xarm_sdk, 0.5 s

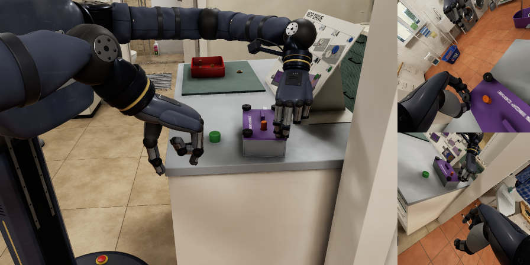R 451 -106 1006, 0 0 -100, 69 72 0, 27, tips 15 17 124, 15 75 125, 6 43 74, -10 41 66, -21 39 59. L 588 174 951, 0 0 -100, -5 100 0, 15, tips 15 -30 124, 24 -61 126, 6 -60 125, -10 -43 56, -22 -42 51. Base. Camera 656 -509 1286, -34 83 -45, 93 36 -4
right.set_servo_cartesian([451.3, -106.2, 1005.8, 180.0, 0.2, 136.1])
right.set_gripper_position(237)
right.move_thumb(15.3, 17.5, 124.4)
right.move_index(15.2, 75.4, 125.2)
right.move_middle(6.5, 43.1, 73.7)
right.move_ring(-9.8, 40.6, 65.6)
right.move_little(-21.5, 39.3, 59.5)
left.set_servo_cartesian([587.6, 174.4, 950.7, 179.8, 0.0, -176.9])
left.set_gripper_position(133)
left.move_thumb(15.3, -30.3, 124.0)
left.move_index(24.2, -60.8, 125.7)
left.move_middle(6.2, -59.8, 125.0)
left.move_ring(-10.0, -42.8, 55.7)
left.move_little(-21.8, -41.7, 50.6)
base.move(0.0, 0.0, 0.0)

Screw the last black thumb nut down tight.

right.set_servo_cartesian([451.5, -106.7, 1005.9, 179.9, 0.2, 136.1])
right.set_gripper_position(235)
right.move_thumb(15.2, 17.6, 124.4)
right.move_index(15.2, 75.2, 125.2)
right.move_middle(6.5, 43.4, 73.5)
right.move_little(-21.1, 38.5, 58.9)
left.set_servo_cartesian([588.7, 172.9, 951.3, 180.1, 0.3, -209.0])
left.set_gripper_position(0)
left.move_thumb(15.6, -49.2, 118.0)
left.move_index(22.2, -48.8, 121.7)
left.move_middle(6.0, -52.6, 122.0)
left.move_ring(-10.1, -43.4, 55.4)
left.move_little(-21.2, -40.9, 51.0)
base.move(0.0, -0.1, 0.0)
